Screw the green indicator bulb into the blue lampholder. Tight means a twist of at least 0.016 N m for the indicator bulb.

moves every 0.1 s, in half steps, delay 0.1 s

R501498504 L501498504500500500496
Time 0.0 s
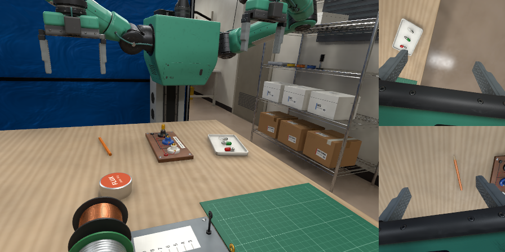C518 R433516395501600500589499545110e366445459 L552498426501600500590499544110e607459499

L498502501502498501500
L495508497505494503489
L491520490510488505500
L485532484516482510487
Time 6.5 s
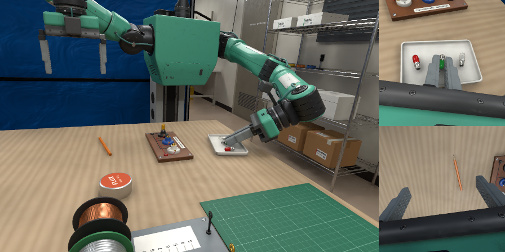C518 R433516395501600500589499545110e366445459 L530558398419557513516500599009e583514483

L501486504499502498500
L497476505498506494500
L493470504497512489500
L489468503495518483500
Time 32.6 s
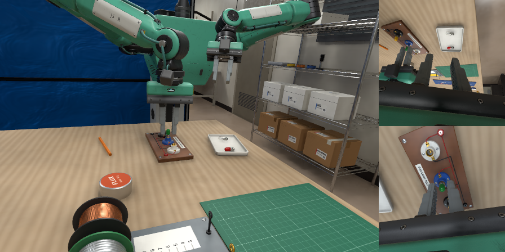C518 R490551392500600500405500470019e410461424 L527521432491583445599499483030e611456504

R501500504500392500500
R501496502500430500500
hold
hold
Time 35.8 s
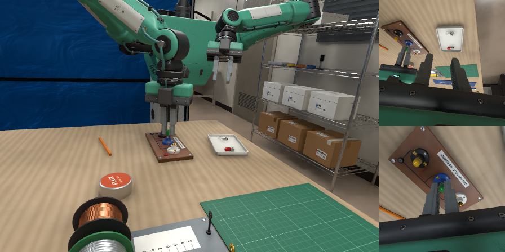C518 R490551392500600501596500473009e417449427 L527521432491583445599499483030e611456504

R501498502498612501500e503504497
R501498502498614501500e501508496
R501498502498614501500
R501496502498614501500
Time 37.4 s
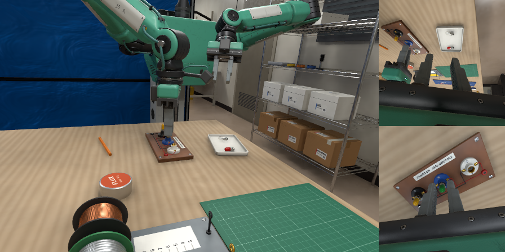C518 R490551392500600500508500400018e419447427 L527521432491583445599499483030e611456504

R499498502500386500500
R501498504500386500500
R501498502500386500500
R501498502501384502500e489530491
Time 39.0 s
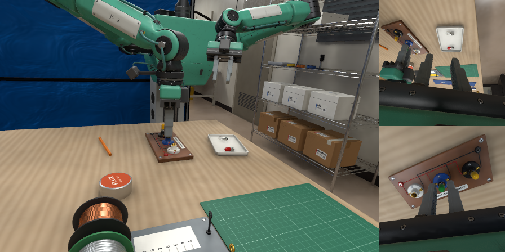C518 R490551392500600500476500597018e410461424 L527521432491583445599499483030e611456504

R501498504500384500500
R501498502500386500500e506500498
R501498502500386500500
R501496502500386500500e506502498
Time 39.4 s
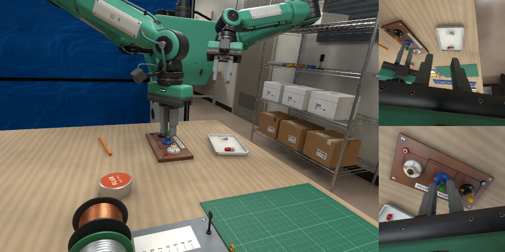C518 R490551392500600500412500548018e410461424 L527521432491583445599499483030e611456504

R501498502500386500500
R501498502500384500500e506500498
R501498502500392500500
R501496504500432500500
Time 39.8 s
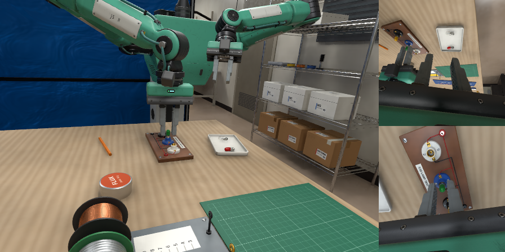C518 R490551392500600500405500468018e410461424 L527521432491583445599499483030e611456504

R499498504500474500500
hold
R501498502500500500490
hold
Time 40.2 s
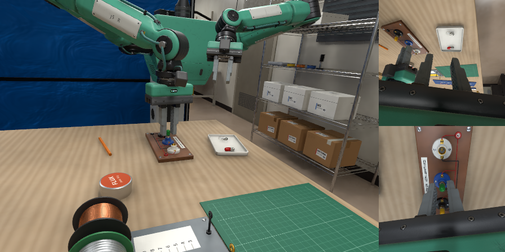C518 R490551392500600500414500449018e410461424 L527521432491583445599499483030e611455504

hold
hold
R501498502500508500500
R501498502500546500500
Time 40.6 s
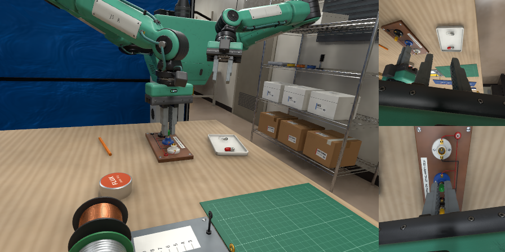C518 R490551392500600500414500449010e410461424 L527521432491583445599499483030e611455504

R501498502498588501500
R501498502498610501500
R501498502498612501500
R501498502498614501500
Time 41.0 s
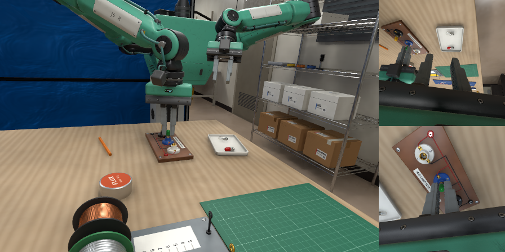C518 R490551392500600500400500509010e411459424 L527521432491583445599499483030e611455504

R501498502498614501500
R501498502500614500500
R501498502500614500500
R501498502498614501500
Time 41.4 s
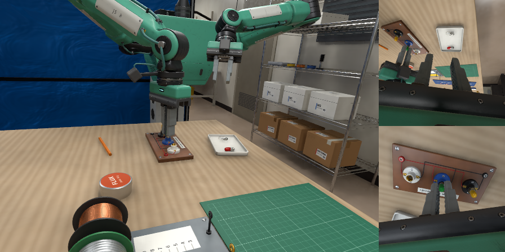C518 R490551392500600500439500579010e414454425 L527521432491583445599499483030e611456504

R501498502498614501500
R501498502500614500500e520486503
R501498502500614500500e513494500
R501498502498614501500e501506498
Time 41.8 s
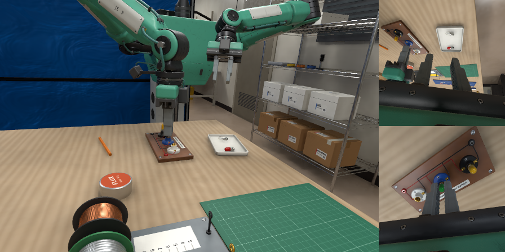C518 R490551392500600500516500599010e417450427 L527521432491583445599499483030e611456504

R501498502498614501500e503506497
R501498502500614500500e508498500
R501498504500614500500e503504497
R501498504498614501500
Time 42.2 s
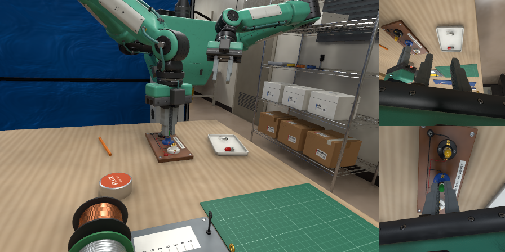C518 R490552392500600500583500555010e418449427 L527521432491583445599499483030e611456504

R501498504498614499500e501506498
R501498504499614498500
R501498504499614498500e497510497
R501498504500614500500e503506497
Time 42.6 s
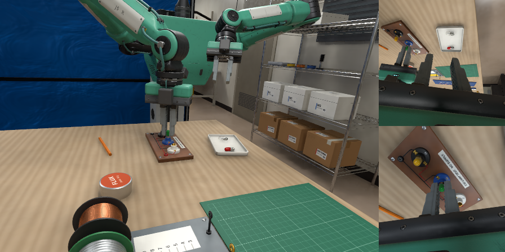C518 R490552392500600500597500476010e418449427 L527521432491583445599499483030e611456504

R501498504500614500500e501508496
R501498504500614500500e503506497
R501498504498610501500
R501498504498592501500
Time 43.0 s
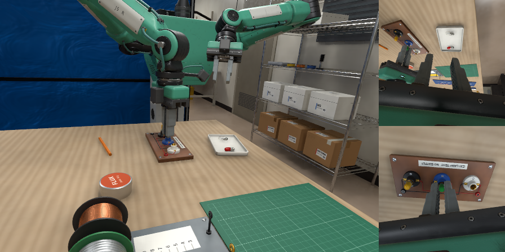C518 R490552392500600500549500413010e417449427 L527521432491583445599499483030e611455504

R501498502500568500500
R501496502499546498500e506500498
R499496502499532498500
R499498502500522500500
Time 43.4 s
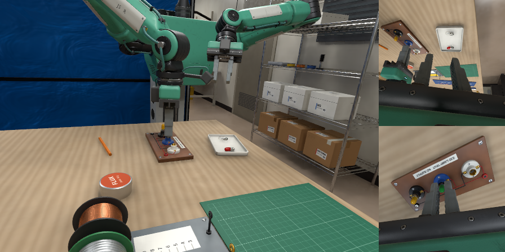C518 R490552392500600500506500400010e420447427 L527521432491583445599499483030e611456504

R499498502500514500500
hold
R501498502498502501500
hold
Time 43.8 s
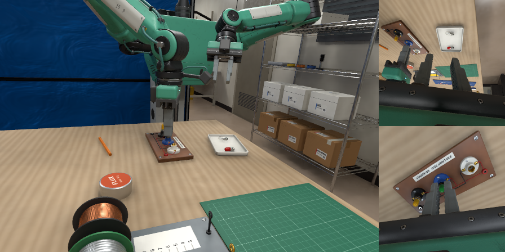C518 R490552392501600500497500400009e420446428 L527521432491583445599499483030e611455504

hold
R501498502500504500500e499510496
R499498502500508500500e499510496
R499498502500510500500e503508497
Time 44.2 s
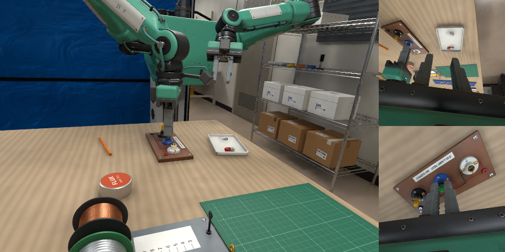C518 R490552392500600500495500400009e420446428 L527521432491583445599499483030e611456504

R501498502500508500500e505504496
Re505504496
R501498502500502500500
hold
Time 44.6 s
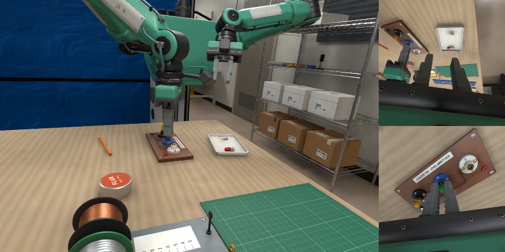C518 R490552392500600500490500400009e419447427 L527521432491583445599499483030e611455504

hold
R501498502498500501531
hold
hold
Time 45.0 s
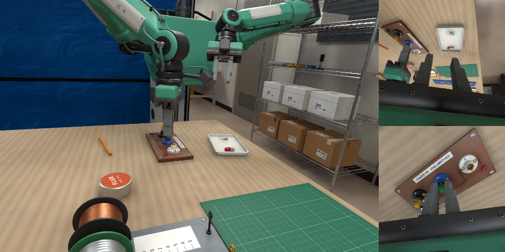C518 R490552392500600500490500400022e420447427 L527521432491583445599499483030e611455504

hold
R499494504
R499484504
R499468504
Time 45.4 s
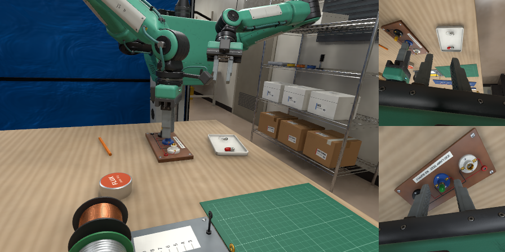C518 R490551392500600500490500400040e420446428 L527521432491583445599499483030e611455504

R500444506
R497424511
R490412524
R487414533
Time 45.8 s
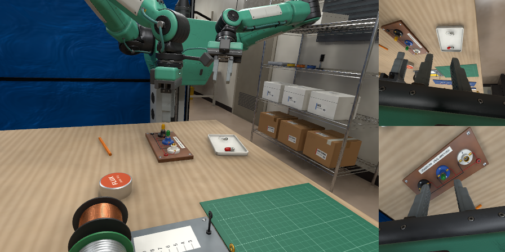C518 R489539394500600499490499400040e417441431 L527521432491583445599499483030e611455504

R488432531
R492454523
R495476512
hold
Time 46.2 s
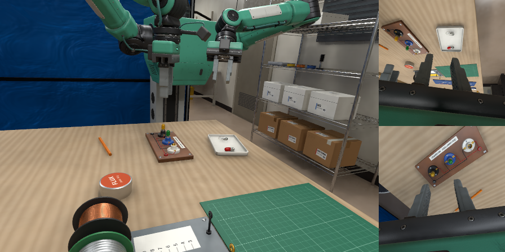C518 R487527399500600499490499400040e411434436 L527521432491583445599499483030e611456504

R501498504
hold
hold
R501498502500502500500
hold
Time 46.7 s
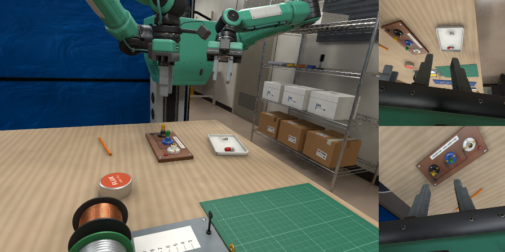C518 R487527399500600499490499400040e410434437 L527521432491583445599499483030e611456504

hold
hold
hold
hold
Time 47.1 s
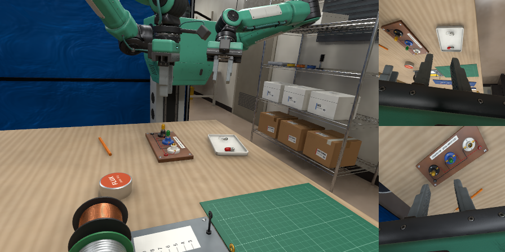C518 R487527399500600500489500401040e411434437 L527521432491583445599499483030e611456504

hold
hold
hold
hold
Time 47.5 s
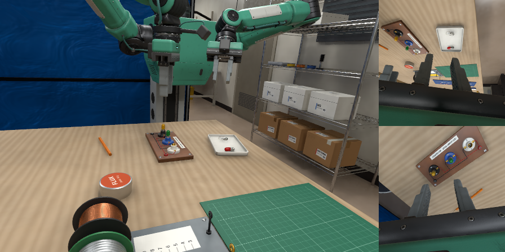C518 R487527399500600500489500401040e411434437 L527521432491583445599499483030e611456504

hold
hold
hold
hold
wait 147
done
